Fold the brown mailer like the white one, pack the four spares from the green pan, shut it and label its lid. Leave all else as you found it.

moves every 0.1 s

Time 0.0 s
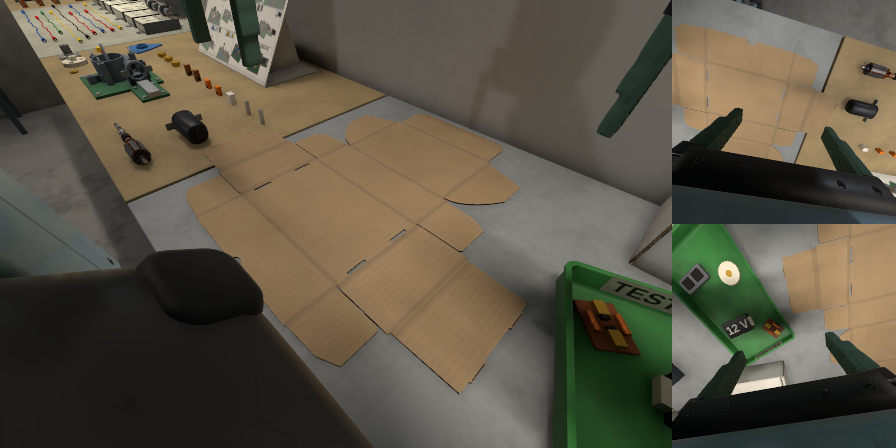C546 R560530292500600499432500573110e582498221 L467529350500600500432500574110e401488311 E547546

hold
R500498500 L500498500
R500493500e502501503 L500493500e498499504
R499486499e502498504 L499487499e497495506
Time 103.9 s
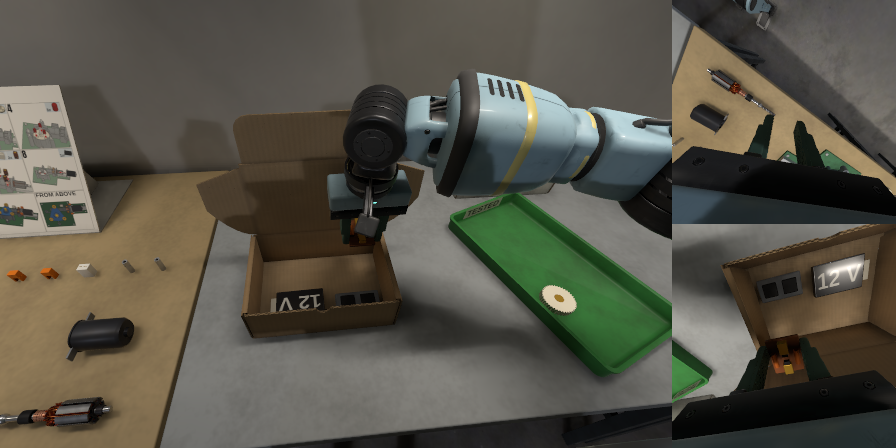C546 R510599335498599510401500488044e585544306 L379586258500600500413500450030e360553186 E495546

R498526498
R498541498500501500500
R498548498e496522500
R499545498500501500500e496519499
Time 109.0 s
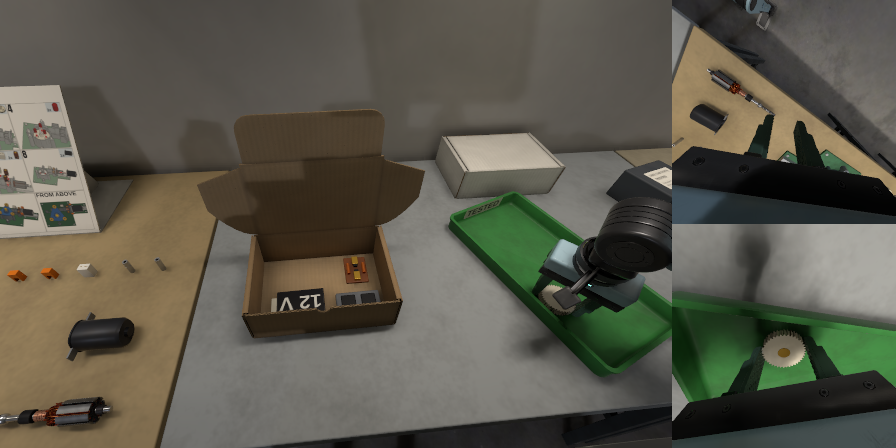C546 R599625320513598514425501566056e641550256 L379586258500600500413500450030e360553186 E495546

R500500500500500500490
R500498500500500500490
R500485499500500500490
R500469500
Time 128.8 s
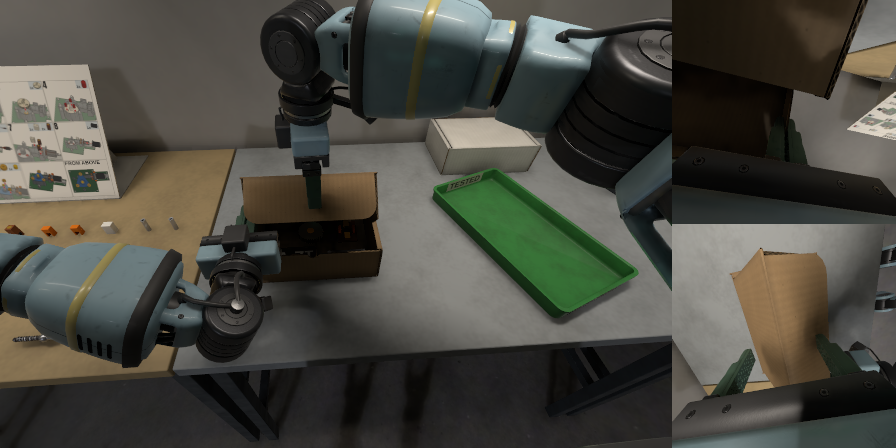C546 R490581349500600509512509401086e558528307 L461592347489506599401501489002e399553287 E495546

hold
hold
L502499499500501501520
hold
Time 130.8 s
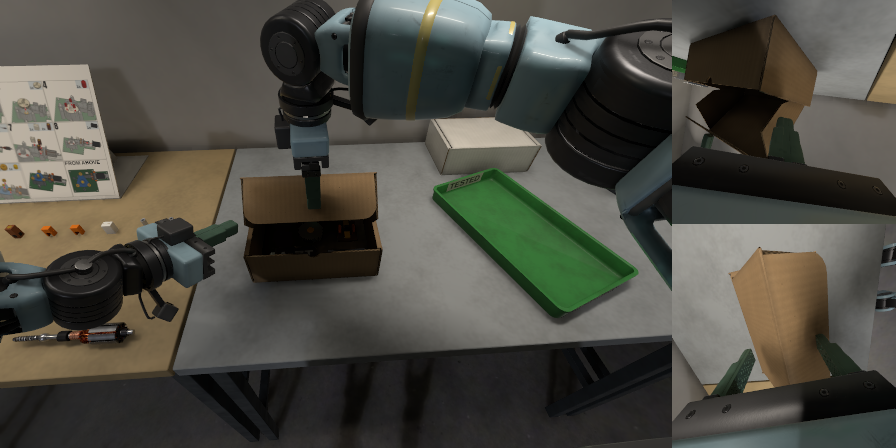C546 R489582349499600510511510401086e558528307 L454598342552534579416500555000e368545260 E495546

L513522516
L508519508
L502513502500500500500
hold
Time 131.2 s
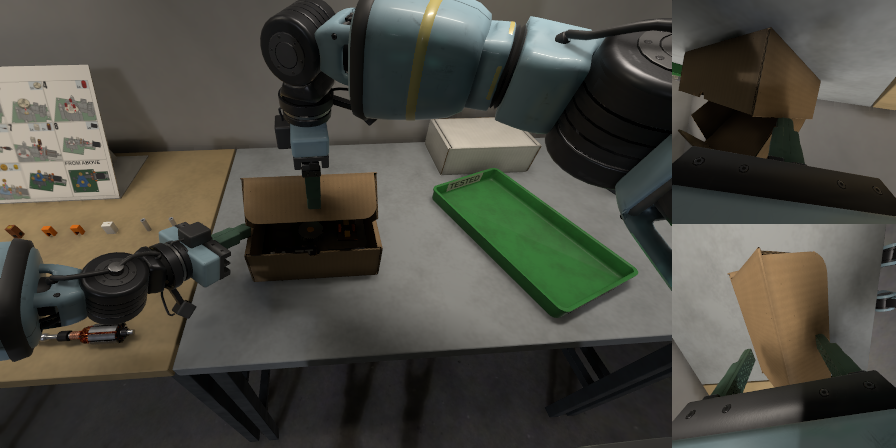C546 R489582349499599510511510401086e558528307 L457603346552533579417500555000e371551265 E495546

hold
hold
R498510499504502501500
R497518496508503501495
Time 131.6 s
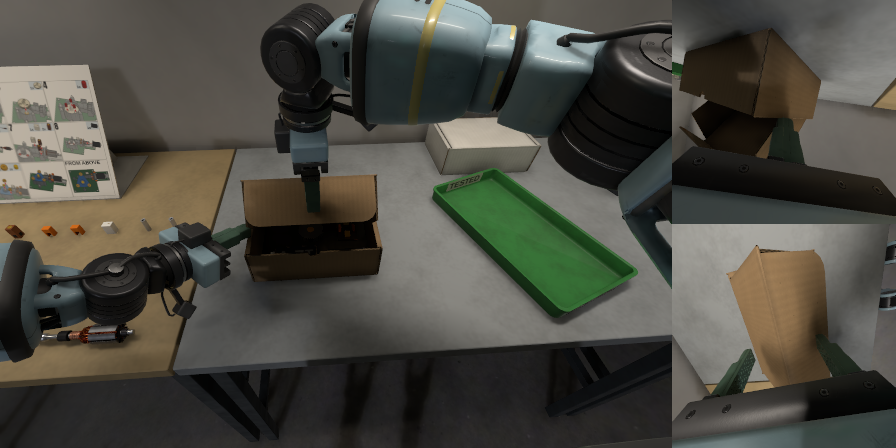C546 R489584348499599513510513401086e559528307 L457603346552532579417500555000e371552264 E495546

R498519496511502501500
R498515499512501502490
R499513502512501502500
R499513502512500501486
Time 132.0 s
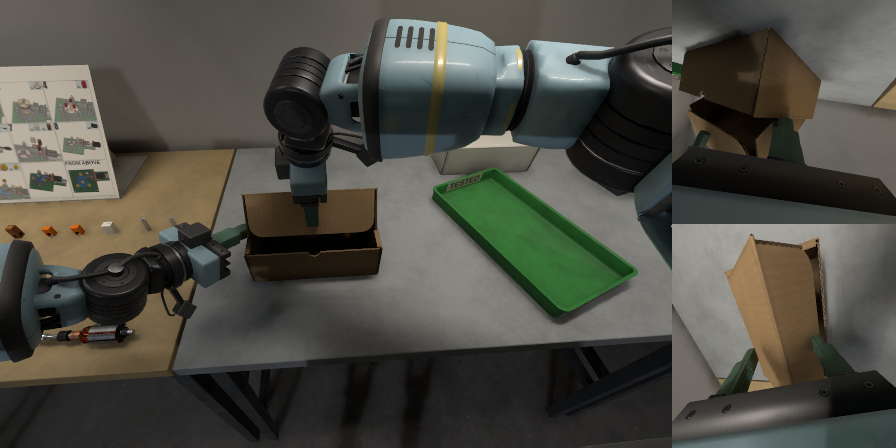C546 R489590347498596529508530405073e563529308 L457603346552532579417500555000e371552265 E495546

R500513501509500501500
R500513500505500501500e502500500
R500514499504500500500
R500513497505500500500
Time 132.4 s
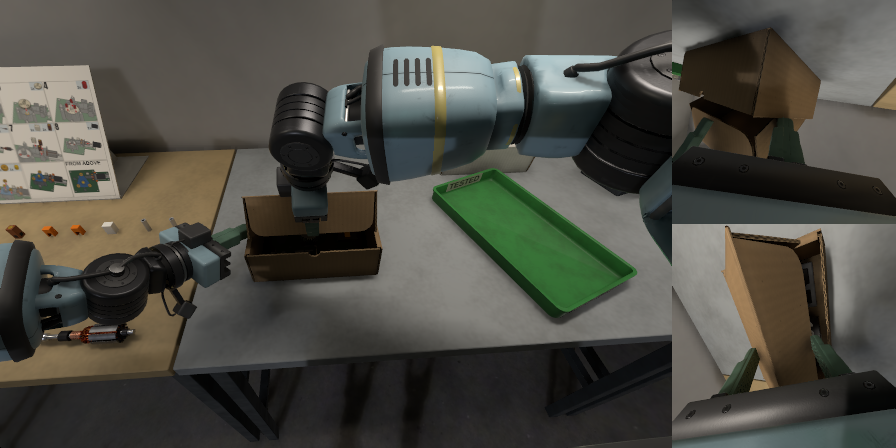C546 R489595346497593538508538408073e564530308 L457603346552532579417500555000e371552265 E495546

R500514495504500500497
R501513496504500500506
R500509498
hold
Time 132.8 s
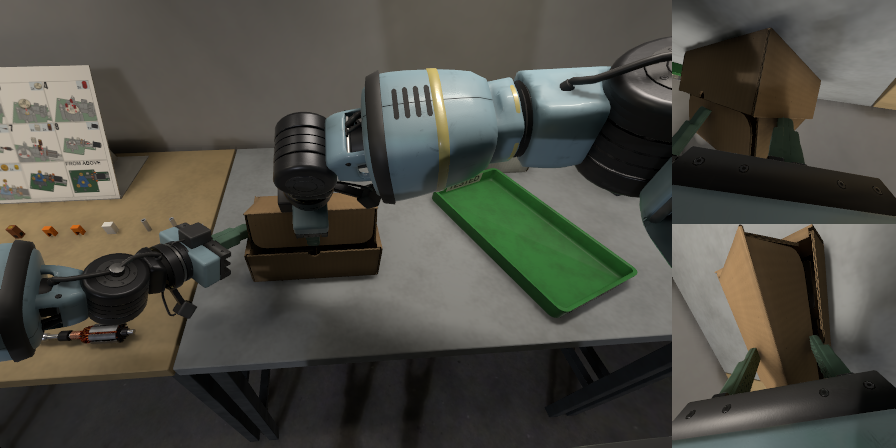C546 R489598345496590543507543410071e565531308 L457603346552532579417500555000e371552265 E495546

R500503501499500500490
hold
R500502500499500500507
hold
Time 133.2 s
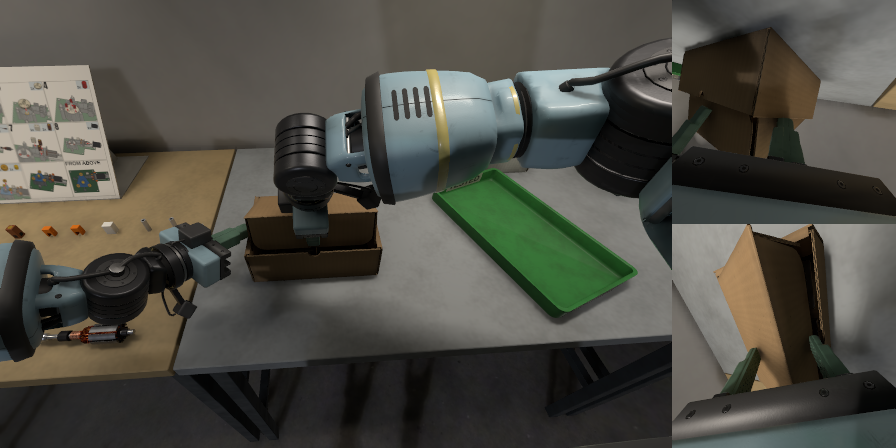C546 R489599344496591542507542410071e565531308 L457603346552532579417500555000e371552265 E495546

hold
hold
R501503498497500500496
R501506494494500499510
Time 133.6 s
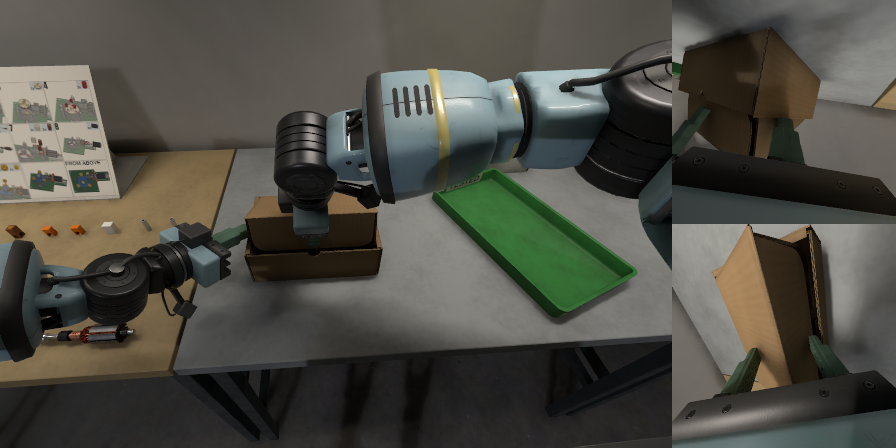C546 R489599344496591541507541409069e565531308 L457603346552532579417500555000e371552265 E495546

R501508488489500499500
R501507484486500499512
R502508482485499499500
R501509482486499499500
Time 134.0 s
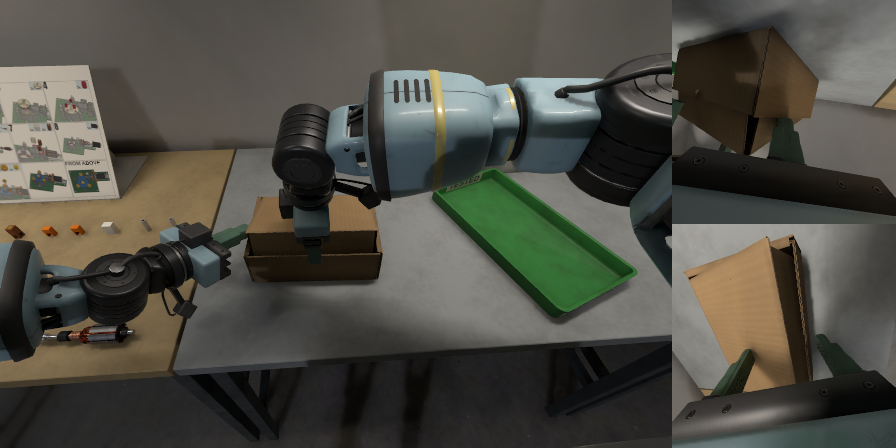C546 R490602337498597522508523403087e565534308 L458603346553532579417500556000e371552264 E495546

R500510483488500499500
R500510484489500499500
R500510487490499499500
R501511490492499499500e497505501
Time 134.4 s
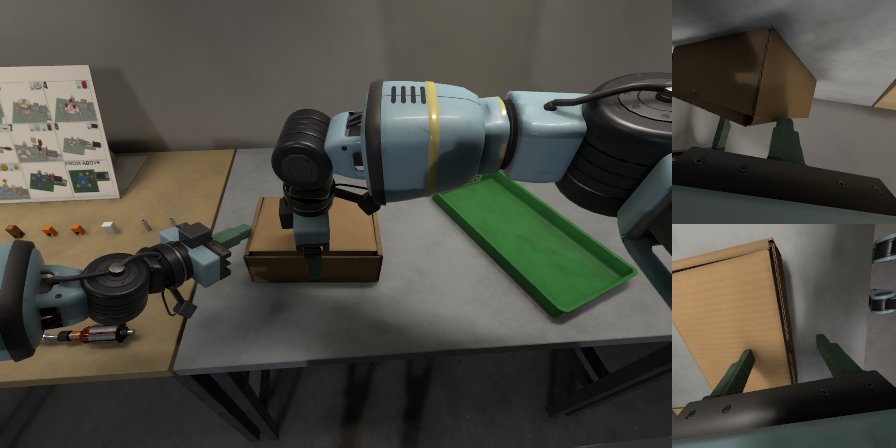C546 R490605332499600508508509401087e565537309 L457603346552532579417500556000e371552265 E495546

R501509494495500499500
R500506498
hold
hold
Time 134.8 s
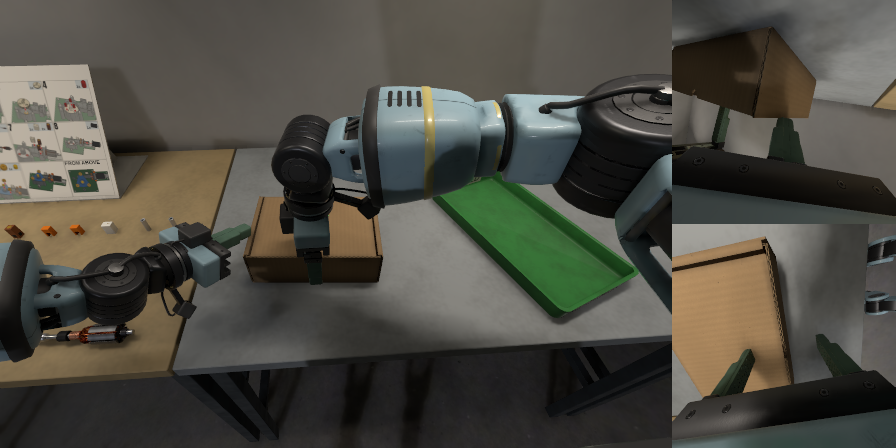C546 R490607330500600506508506401086e564538309 L457603346552533579417500556000e371552264 E495546

hold
R500494500 L500496500498500501500
R501486500499500500491 L501485501497502502500
R506473501 L506476507495508506500
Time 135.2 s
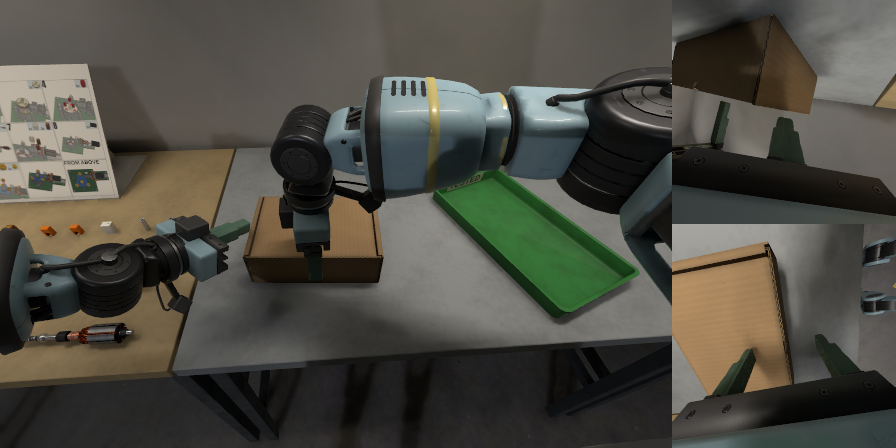C546 R491603330500600505508505400078e565536308 L458599346554536576418500558000e371548264 E495546

R513467500500500500479 L511476512492514510500
R522470500 L513481516491517510500
R526480500500500500490e526487495 L512487516492518509500
R524488500e524490495 L511491514493518508500
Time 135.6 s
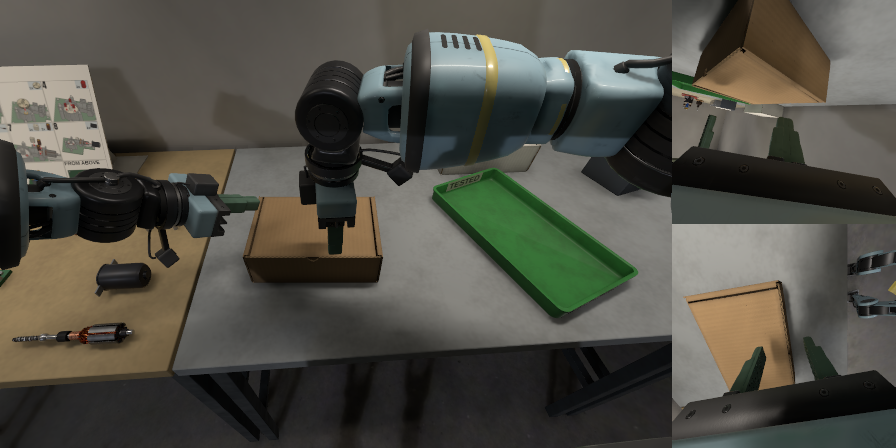C546 R500592330500600506508506401054e573530307 L463591353565551556436497577000e381527272 E495546

R519492500499500500497 L510492512494516506500
R514496500 L507496508495512503500
R509498501500500500500 L504497505497508502500
R504500500 L502499502
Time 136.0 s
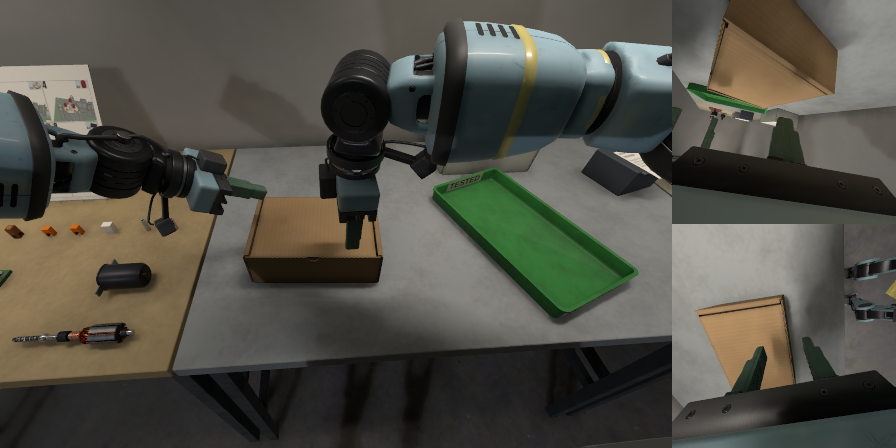C546 R505590330500600505508505400051e579529306 L466589356570557542449500586000e389520277 E495546

hold
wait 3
R500500500
L500501501
hold
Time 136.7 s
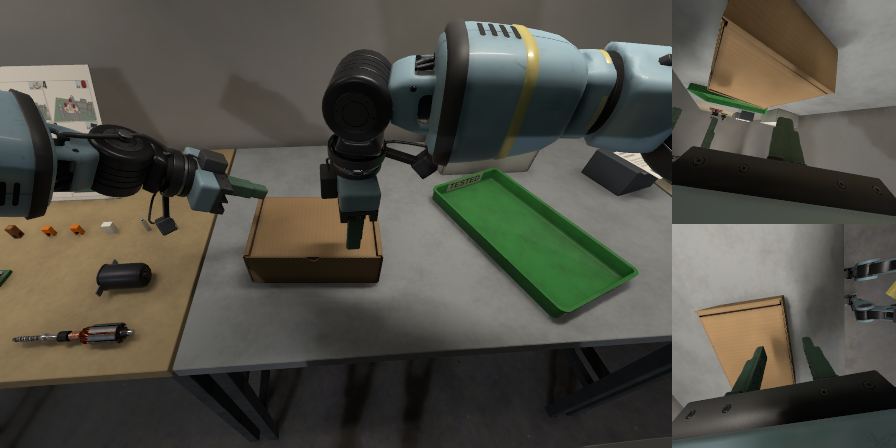C546 R505590330500600505508505400051e580529306 L466589356570557542449499586000e390520278 E495546

hold
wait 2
B500498500
B501495500
B501493500
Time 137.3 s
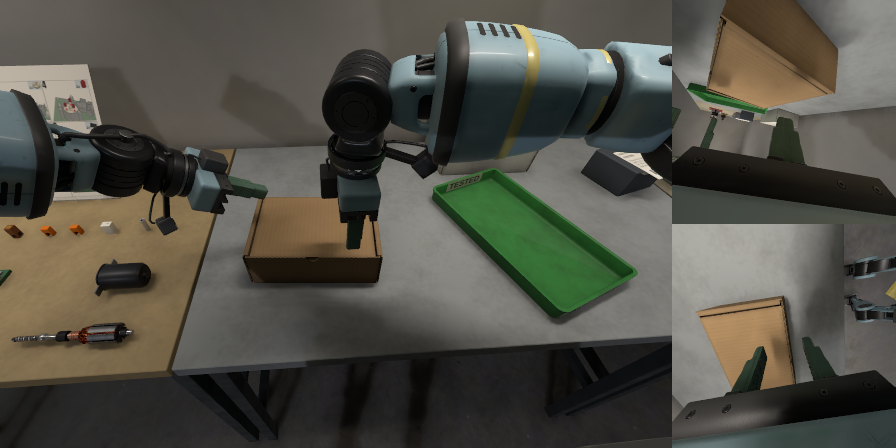C546 R505590330500600505508505400051e580529306 L467589356570557542449500586000e390520278 E495546

B501491500
B501488500
B502486500
B502484500
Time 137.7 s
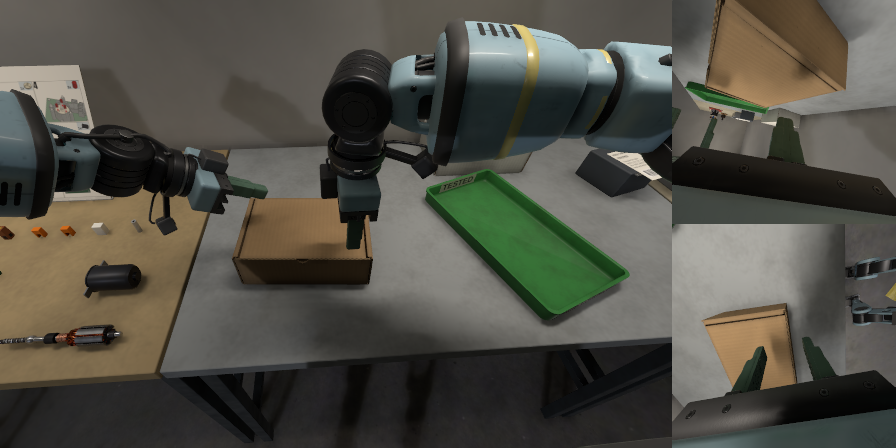C546 R505590330500600505508505400051e580529306 L467589356570557542449499586000e390520278 E495546

B502482500
B503479500
L501500500 B503477500
B503475500
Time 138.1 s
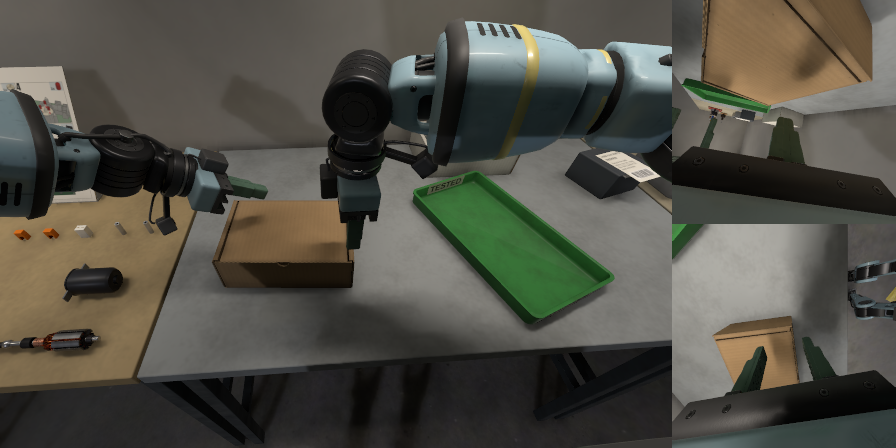C546 R505590330500600505508505400051e580529306 L467589356570557542449500586000e390521278 E495546

B503474500
B504472500
B504470500
B504469500
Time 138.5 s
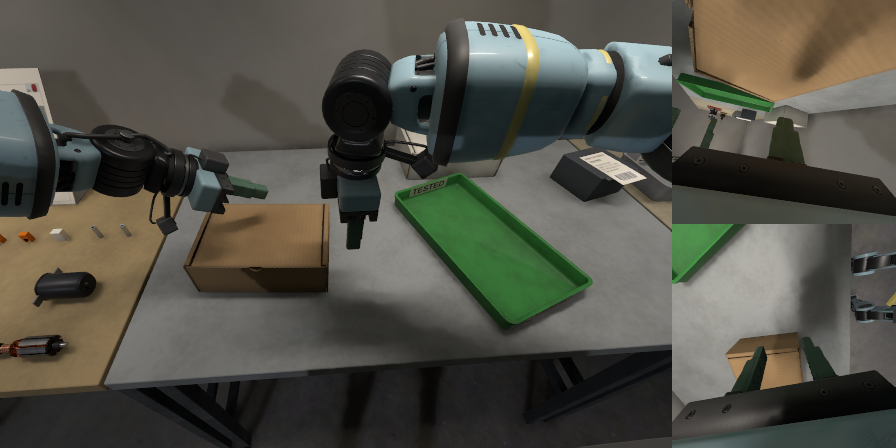C546 R505590330500600505508505400051e580529306 L467589356570557542449500586000e390521278 E495546

B504467500
B504466500
B504465500
B504463500
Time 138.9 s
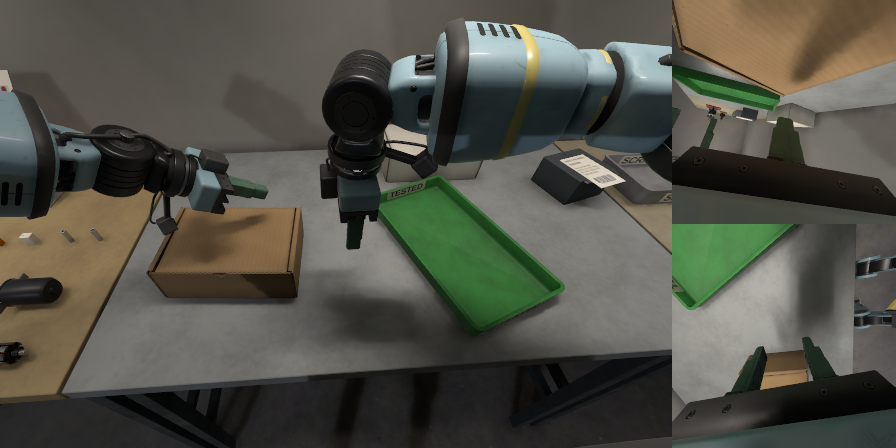C546 R505590330500600505508505400051e580529306 L467589356570557542449500586000e390521278 E495546

B505462500
B505461500
B505461500
B505460500
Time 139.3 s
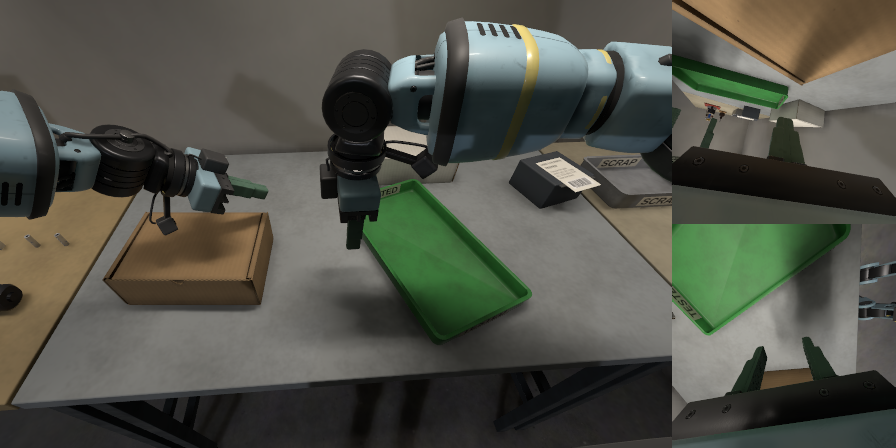C546 R505590330500600505508505400051e580529306 L467589356570557542449500586000e390520278 E495546

B505460500
B505460500
B505459500
B505459500
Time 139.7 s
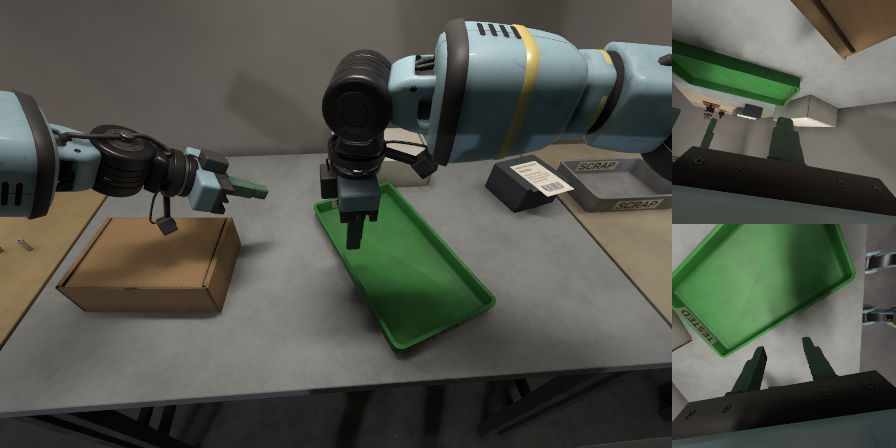C546 R505590330500600505508505400051e580529306 L467589356570557542449500586000e390521278 E495546

B505459500
B505460500
B505460500
B505461500
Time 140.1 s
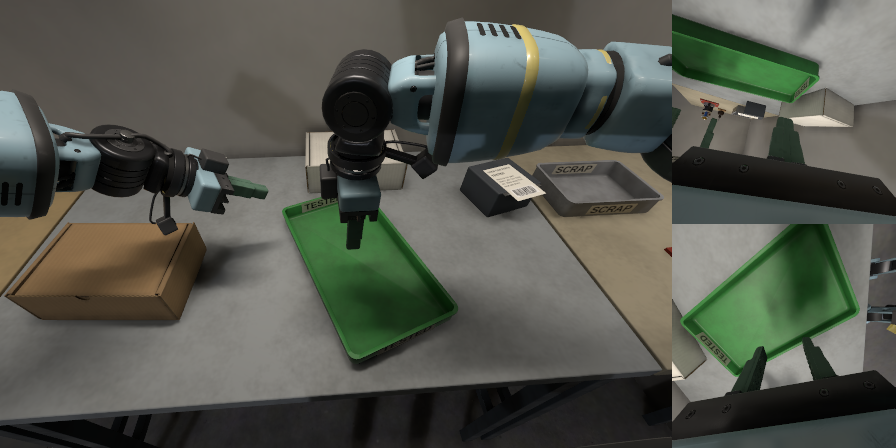C546 R505590330500600505508505400051e580529306 L467589356570557542449500586000e390521278 E495546

B504461500
B504462500
B505463500
B505464500
